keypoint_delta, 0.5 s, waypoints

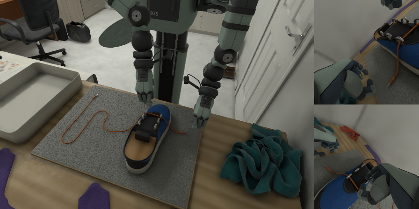R -7 439 451, 18 98 -2, -12 0 -99, 7, tips 14 25 91, 15 54 92, 5 37 62, -8 34 55. L 146 507 399, -13 98 -17, 25 20 95, 7, tips 14 -25 90, 15 -53 92, 6 -36 62, -8 -34 56. Base. Camera 582, 2 71 71, 100 -3 0

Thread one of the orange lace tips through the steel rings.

R591529469501500504499501495t500500500i500500500m500500500r500500500 L551492497427479487424469491t500501500i500501500m500500500r500500500 B500500500
